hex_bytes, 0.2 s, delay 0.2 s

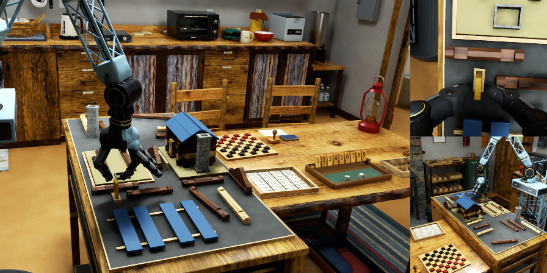R -234 603 1204, -10 98 14, 93 4 38, 22, tips 0 -24 176, 30 125 157, 0 21 178, -30 125 157. Camera 1564, 2 36 93, 100 -7 0

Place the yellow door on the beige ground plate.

7F17FF867800800800DB0800800800800800800800800800800800800
